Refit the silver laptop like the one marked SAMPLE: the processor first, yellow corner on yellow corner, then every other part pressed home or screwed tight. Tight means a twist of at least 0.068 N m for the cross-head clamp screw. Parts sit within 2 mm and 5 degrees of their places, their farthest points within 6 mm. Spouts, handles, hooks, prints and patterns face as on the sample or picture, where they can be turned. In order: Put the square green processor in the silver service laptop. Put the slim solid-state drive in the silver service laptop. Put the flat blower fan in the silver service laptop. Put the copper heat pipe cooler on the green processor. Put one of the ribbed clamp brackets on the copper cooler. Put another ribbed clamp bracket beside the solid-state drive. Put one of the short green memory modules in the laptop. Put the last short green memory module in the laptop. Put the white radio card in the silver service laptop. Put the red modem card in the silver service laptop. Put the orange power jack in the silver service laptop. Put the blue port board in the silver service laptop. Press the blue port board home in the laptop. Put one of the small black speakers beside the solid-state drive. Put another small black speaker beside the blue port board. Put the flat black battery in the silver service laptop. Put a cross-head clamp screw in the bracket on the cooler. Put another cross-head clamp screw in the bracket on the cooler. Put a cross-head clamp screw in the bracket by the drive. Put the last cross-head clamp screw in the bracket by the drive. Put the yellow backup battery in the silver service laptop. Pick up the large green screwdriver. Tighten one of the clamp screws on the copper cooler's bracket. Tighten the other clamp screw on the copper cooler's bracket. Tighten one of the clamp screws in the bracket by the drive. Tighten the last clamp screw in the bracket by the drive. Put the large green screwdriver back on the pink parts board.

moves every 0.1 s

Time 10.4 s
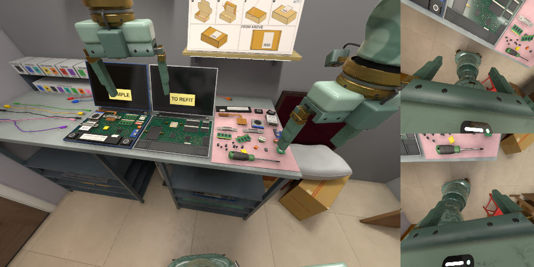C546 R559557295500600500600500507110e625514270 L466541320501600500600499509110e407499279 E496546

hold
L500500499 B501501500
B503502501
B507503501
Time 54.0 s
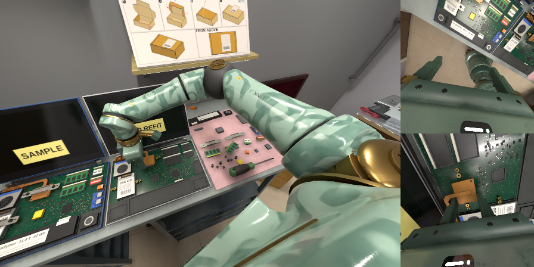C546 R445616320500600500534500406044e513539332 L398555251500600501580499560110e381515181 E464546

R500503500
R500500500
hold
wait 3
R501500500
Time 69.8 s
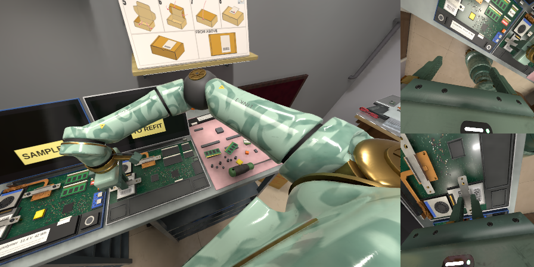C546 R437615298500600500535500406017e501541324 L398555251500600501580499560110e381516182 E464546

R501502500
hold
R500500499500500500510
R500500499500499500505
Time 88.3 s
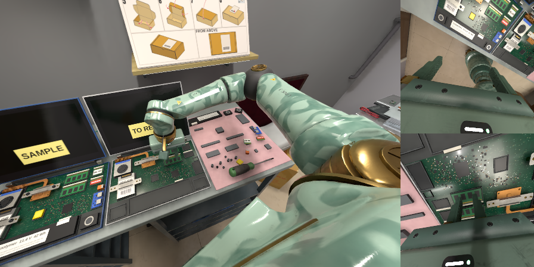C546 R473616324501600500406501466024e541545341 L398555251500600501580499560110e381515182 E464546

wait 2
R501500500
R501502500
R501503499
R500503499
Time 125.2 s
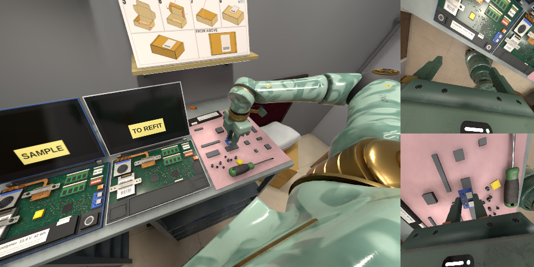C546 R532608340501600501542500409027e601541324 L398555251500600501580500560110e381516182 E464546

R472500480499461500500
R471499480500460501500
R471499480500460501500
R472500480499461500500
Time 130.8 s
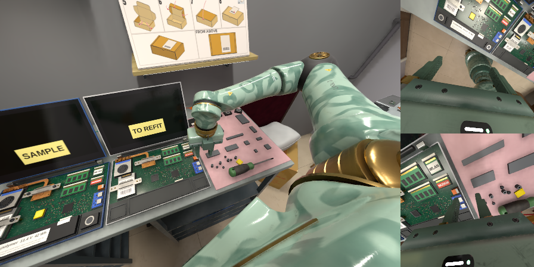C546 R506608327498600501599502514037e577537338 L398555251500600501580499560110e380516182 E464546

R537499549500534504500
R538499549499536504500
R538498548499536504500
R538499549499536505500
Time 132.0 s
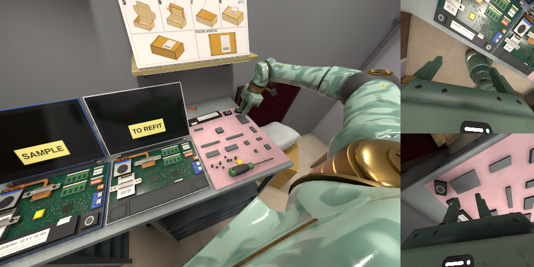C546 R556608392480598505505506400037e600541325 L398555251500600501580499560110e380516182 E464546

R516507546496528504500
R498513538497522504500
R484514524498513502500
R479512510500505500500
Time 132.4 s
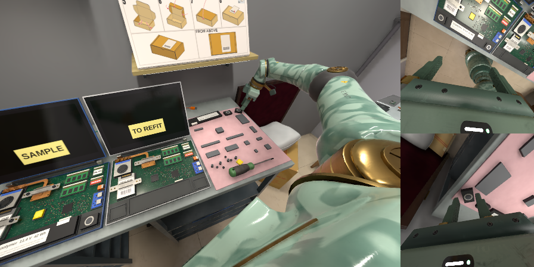C546 R559612407476597507472500404037e585544334 L398555251500600501580500560110e380516182 E464546

R485507502501501500500
hold
R499500500500500500500
hold
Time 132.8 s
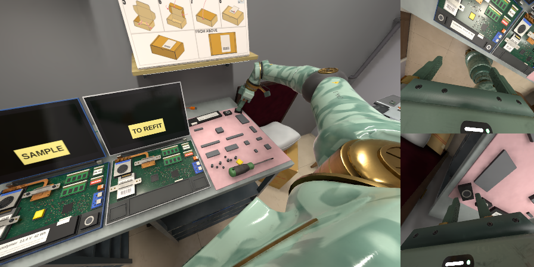C546 R555614408476597507471500404037e583545335 L398555251500600501580500560110e380516182 E464546

hold
R499503499
R500507499500501501500
R500509499
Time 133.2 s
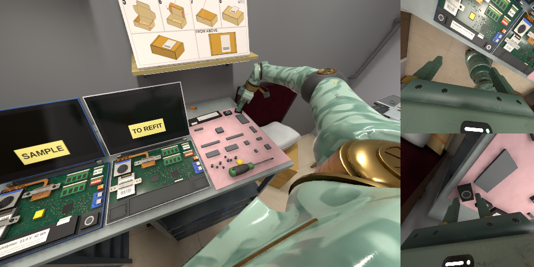C546 R555616408476597507470500405037e583545335 L398555251500600501580500560110e380516182 E464546

R500508500
hold
R500501500
hold
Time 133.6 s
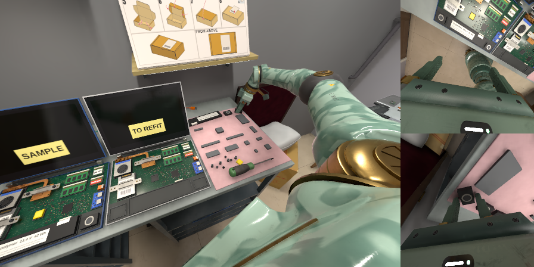C546 R555618408476597507470500405037e582546335 L398555251500600501580500560110e380516182 E464546

hold
R500500499500500500481
hold
hold
hold
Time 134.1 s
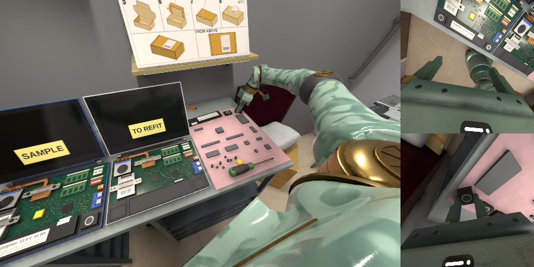C546 R555618408476597507470500405029e582546335 L398555251500600501580500560110e380516182 E464546

R501498500
R503490499
R507481497
R518475489500499500500
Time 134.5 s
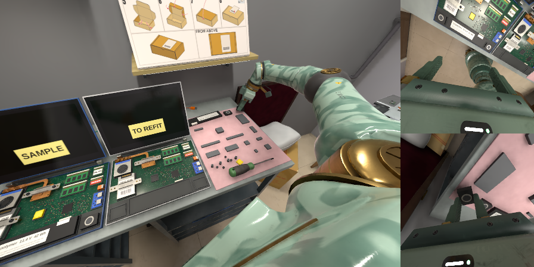C546 R557612407476597507470500405029e585545334 L398555251500600501580500560110e380516182 E464546

R522473480500497500500
R500482468500496500500
R471493459500495500500
R456498455500494500500
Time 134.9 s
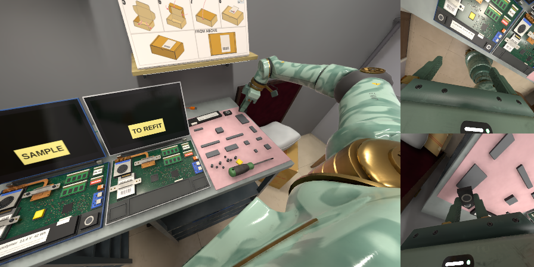C546 R553606393476597507476501403029e598541326 L398555251500600501580500560110e380516182 E464546

R453499454499493500500
R455499455499493500500
R455499455499493501500
R454500455499493501500e496497504
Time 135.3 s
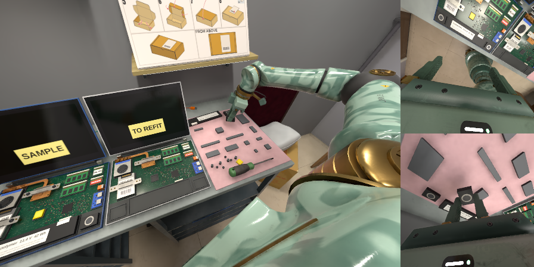C546 R533606373475597504486501401029e601541324 L398555251500600501580500560110e380516182 E464546

R453500454499493500500
R453499455499492500500
R454500455499492501500
R454500455500493501500
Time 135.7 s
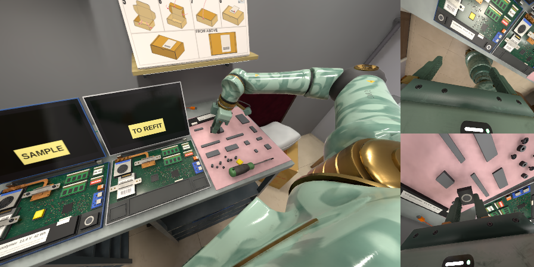C546 R514606354475597501497500400029e596540328 L398555251500600501580500560110e380516182 E464546

R454500454500493500500
R455500455499493500500e466496519
R456500456499493501500
R455499456500493501500
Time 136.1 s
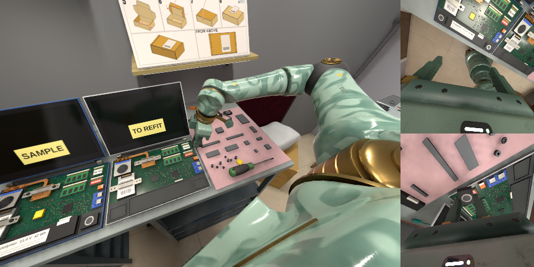C546 R494606334475597498507500400029e581539336 L398555251500600501580500560110e380516182 E464546

R455500456500493500500
R455500456499493500500
R456500456499493501500
R455499456500493501500e442500505
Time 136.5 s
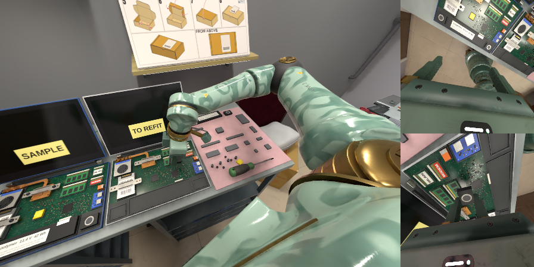C546 R474606315475597495518500402029e558540342 L398555251500600501580500560110e380516182 E464546

R456499456500493500500e439499500
R455499456500493500500e440501495
R455500456500493501500e440503489
R455500456500494501500
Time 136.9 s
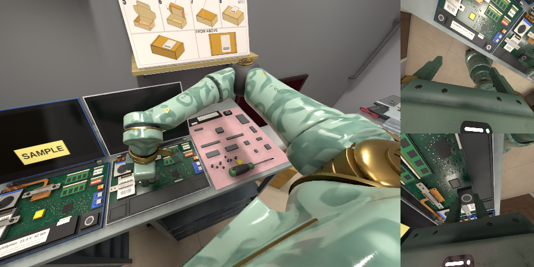C546 R454607295476597493528500404029e530540339 L398555251500600501580500560110e381516182 E464546

R455500457499495501500
R457504459499495501500
R462510464500496501500
R475516476
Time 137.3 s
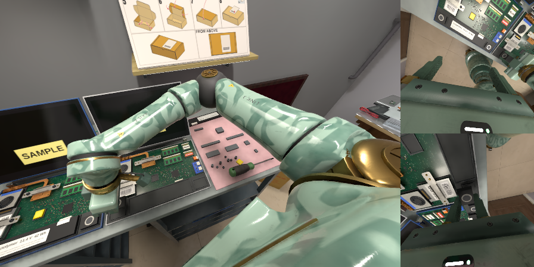C546 R437610278476597491534500406029e508543329 L398555251500600501580500560110e381516182 E464546

R488519489
R496513498
hold
hold
hold
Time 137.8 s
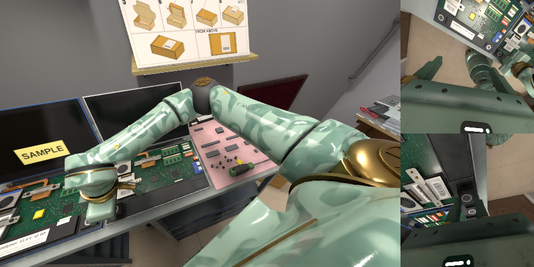C546 R435614277476597491534500406029e504547326 L398555251500600501580500560110e381516182 E464546

R501502500
R501504500500500499500
R501505500
R501505500
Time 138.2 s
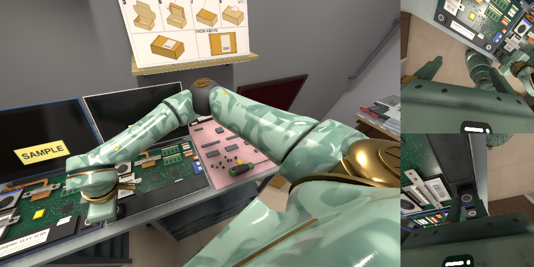C546 R436616277477597491534500406029e504548326 L398555251500600501580499560110e380516182 E464546

hold
R500500500
hold
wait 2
R501499499
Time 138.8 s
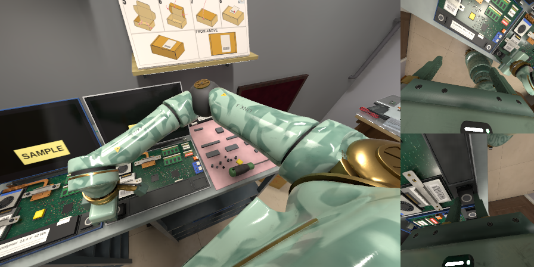C546 R436616277477597491534500406029e504548326 L398555251500600501580499560110e380516182 E464546

R501501499
R500503499
R500505499
R500507499
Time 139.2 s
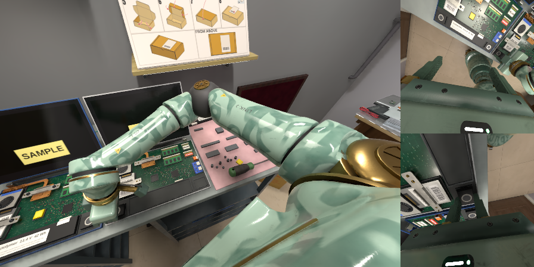C546 R435617277476597491534500406029e504549326 L398555251500600501580500560110e380516182 E464546

R499507499
hold
hold
R500504500
R500502500500500499510
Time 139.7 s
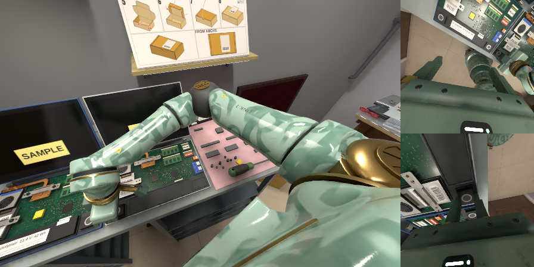C546 R435617277476597491534500406029e504549326 L398555251500600501580500560110e380516182 E464546

R500502500500500499505
hold
hold
hold
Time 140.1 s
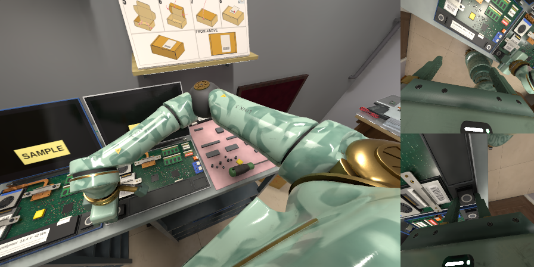C546 R435618277477597491534499406036e504549326 L398555251500600501580499560110e380516182 E464546

hold
hold
R501490500
R503480502500501500516
R512476514501503500500
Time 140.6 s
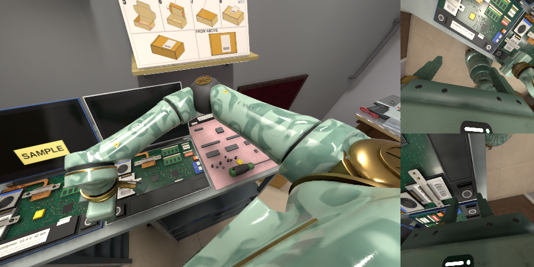C546 R437612278477597491533500406052e505546326 L398555251500600501580499560110e381516182 E464546

R524479528501507499500
R533487540501511499500
R539496546501514499500
R541500548501517498500
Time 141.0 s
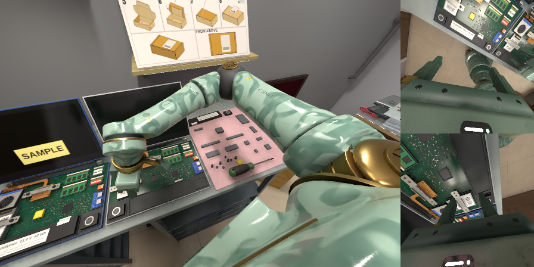C546 R451608296477597497516501401052e520541336 L398555251500600501580499560110e380516182 E464546

R541500548502519498500
R540499548502519498500
R541499549502519499500
R540500549502519500500
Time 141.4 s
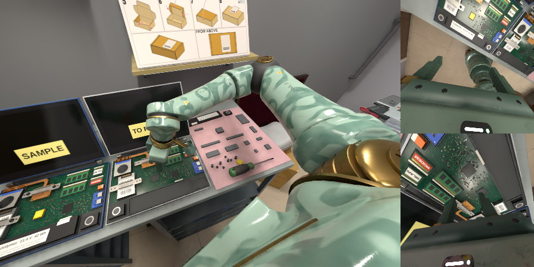C546 R469607317478597506487503401052e543540342 L398555251500600501580499560110e380516182 E464546

R540500549502520500500
R540500548502519500500
R541499549503519500500
R541499549503519501500
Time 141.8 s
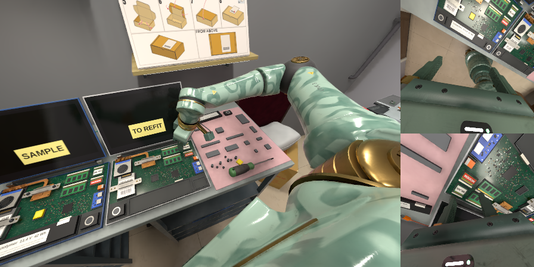C546 R486607339480597515459506409052e565540341 L398555251500600501580499560110e380516182 E464546

R540499549503519502500
R540499549503519502500e537499488
R540500548503519502500e532499488
R540500548503519503500e530502487
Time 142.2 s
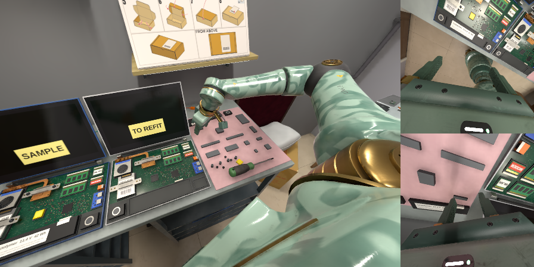C546 R504607360482595524434507425052e582540336 L398555251500600501580499560110e380516182 E464546

R540499549503519504500e526504487
R540499548503518504500e522502488
R541500548503518504500e517501490
R540500548503517505500
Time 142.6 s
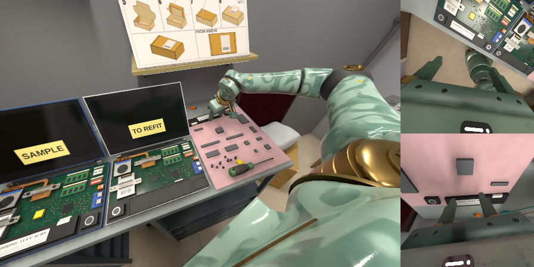C546 R521607382484593532416504446052e592541331 L398555251500600501580499560110e380516182 E464546

R539500549504516505500
R538502547503513504500
R535504542502510503500
R524509530502506501500
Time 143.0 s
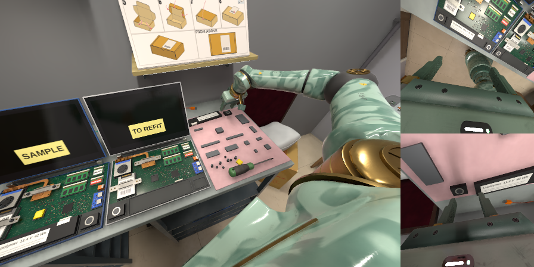C546 R537609401485591538407501462052e594543329 L398555251500600501580499560110e380516182 E464546

R513513516
R505509506
R501503501
hold
hold
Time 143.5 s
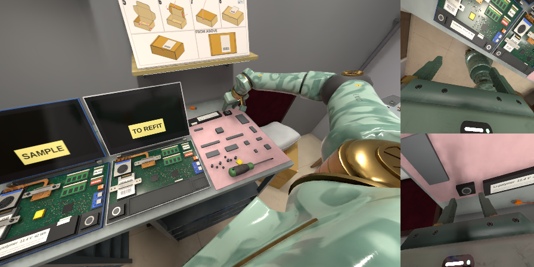C546 R540612404486591539407502463052e593544330 L398555251500600501580500560110e380516182 E464546

R499505499500501501500
R499510499
R499512499500501501500
R499511500
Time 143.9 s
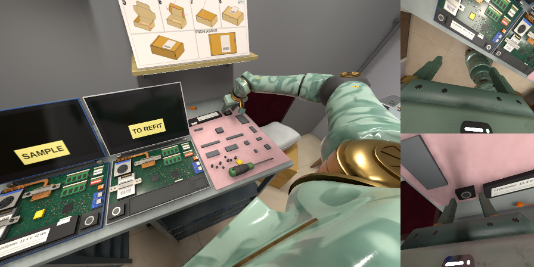C546 R539616404485591539407500464052e593545330 L398555251500600501580500560110e380516182 E464546

R500506500
hold
hold
hold
hold
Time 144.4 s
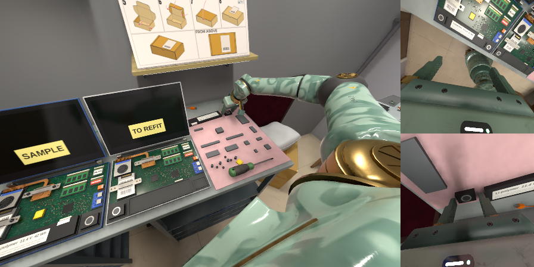C546 R539618404485591539407500464052e592546330 L398555251500600501580500560110e380516182 E464546

R500499500500500500479
hold
hold
hold
R501495497
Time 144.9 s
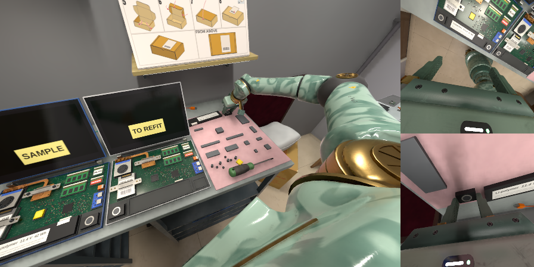C546 R539618404485591539407500464041e592546330 L398555251500600501580500560110e380516182 E464546

R502486494500499500500
R504478483500491500500
R506474464500479500500
R501478452500469500500
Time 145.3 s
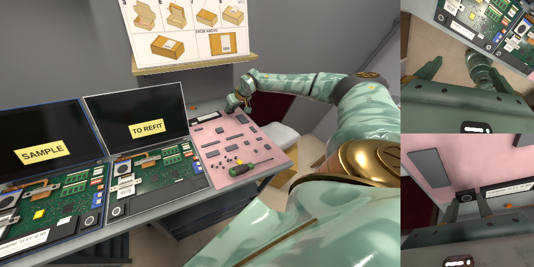C546 R541609396480591537413501450041e601543324 L398555251500600501580499560110e381516182 E464546

R490487451500462500500
R481495452499458500500
R476499453499457501500
R476499454499457501500
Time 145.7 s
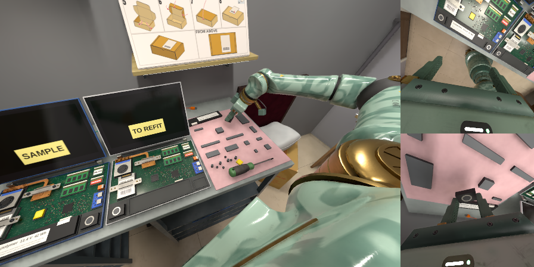C546 R534606375462591519456501410041e608542318 L398555251500600501580499560110e380516182 E464546

R477499453500456500500
R477500453500457500500
R477500452499457500500
R479500452499456500500
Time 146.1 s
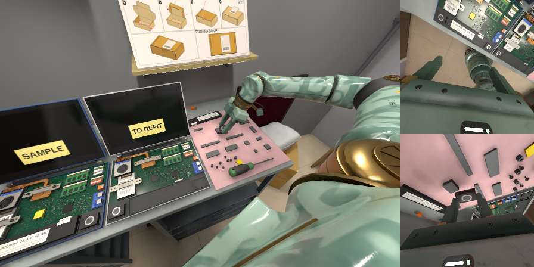C546 R524606355459591492519500402041e606543320 L398555251500600501580500560110e380516182 E464546

R480500453499456500500e484499516
R480500454499457500500e479496519
R481499454499458500500
R482500455500458500500
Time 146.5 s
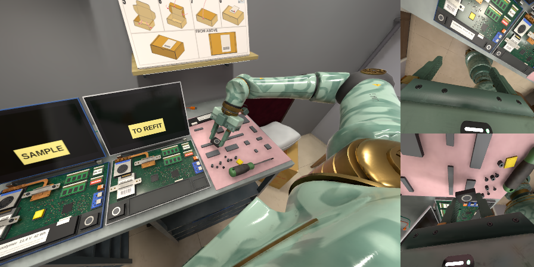C546 R516606335472591468575500433041e598541327 L398555251500600501580500560110e381516182 E464546

R483500455500457500500
R483499456499458500500
R483500457499458500500
R482502457500459500500
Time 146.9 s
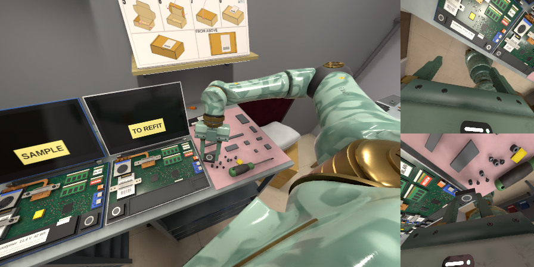C546 R508606315497591458600500493041e580541336 L398555251500600501580500560110e380516182 E464546

R481506455500463500500
R484513462500473500500
R490519477500486500500
R496517492500495501500
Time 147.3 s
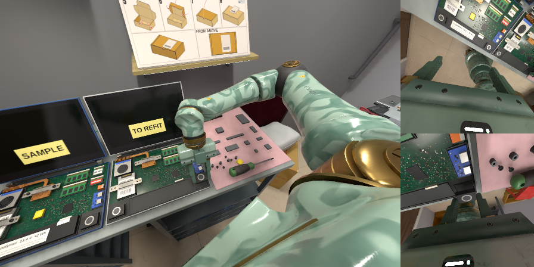C546 R502611300515591460594499533041e561543342 L398555251500600501580500560110e381516182 E464546

R499508498
hold
hold
R501500500
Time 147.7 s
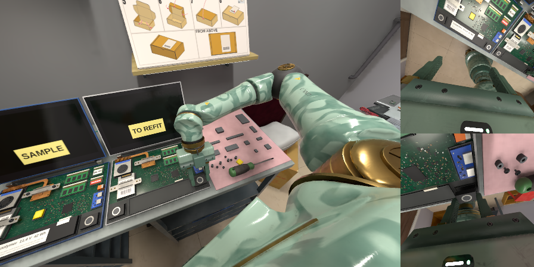C546 R501613300515591461594500534041e560544342 L398555251500600501580499560110e381516182 E464546

R501501500
R501503500500500499500
R501505500
R501506500
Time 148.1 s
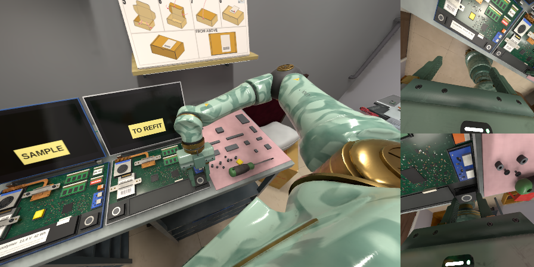C546 R502615300516591461594499534041e560545341 L398555251500600501580499560110e381516182 E464546

R500505500
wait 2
R500501500
R500502500
R500506499
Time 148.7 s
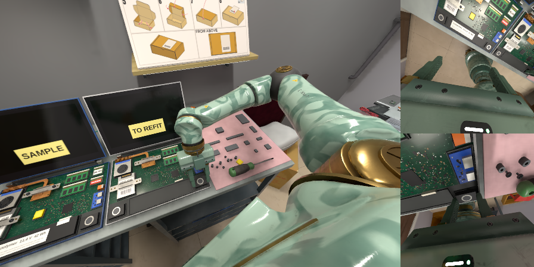C546 R501616300516591460594499534041e559546342 L398555251500600501580499560110e380516182 E464546

R501508499
R501507499
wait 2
R501504500
R501502500500500500510
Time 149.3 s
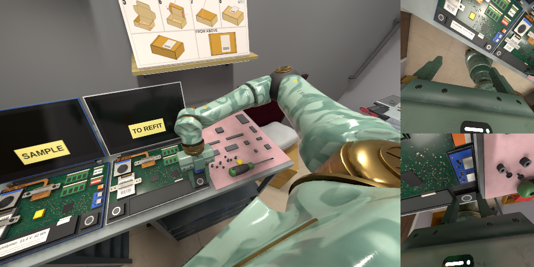C546 R501617300516591460594499534041e559546342 L398555251500600501580499560110e380516182 E464546

R501501500500500500505
hold
hold
hold
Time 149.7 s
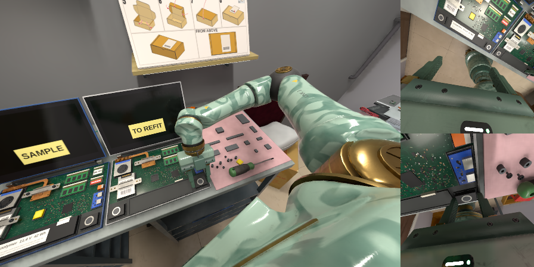C546 R502617300516590460594499534046e559546341 L398555251500600501580500560110e380516182 E464546

R500500500
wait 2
R500494500e499495500
R500489500e500492500
R500491499e500495500
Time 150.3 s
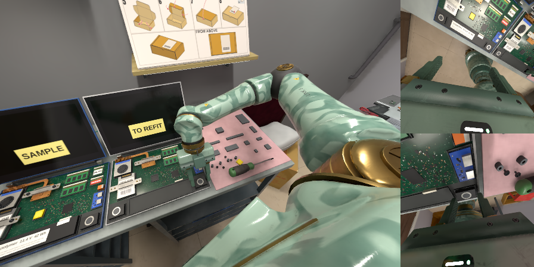C546 R501614300516591460594499534046e559544342 L398555251500600501580500560110e380516182 E464546

R501497499502500501466e501497500
R500501501511500504500
R499503502521500508500
R499503502526500510500
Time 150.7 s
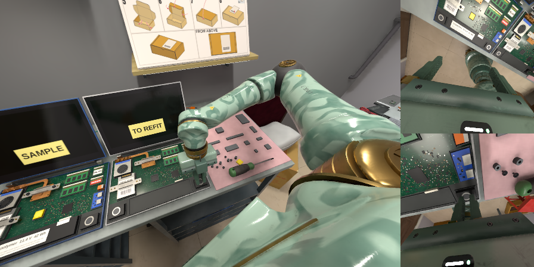C546 R501615300508598481594499534012e560542342 L398555251500600501580500560110e380516182 E464546

R499502502525500509500
R500501501515500506500
R499501501
R500502501501500500500
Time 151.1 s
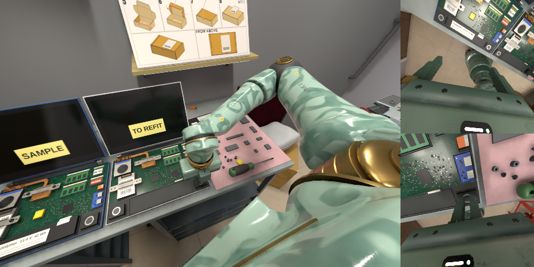C546 R501616301500600500594500534012e557540342 L398555251500600501580500560110e380516182 E464546

R501503500
R501505499
R500507499
R500510499
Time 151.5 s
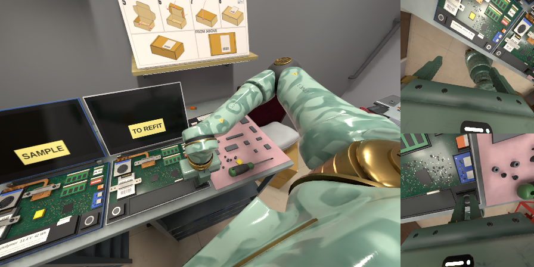C546 R501616301500600500594500534012e557541342 L398555251500600501580500560110e380516182 E464546

R500513499
hold
hold
R501503499
R501492502499502500540
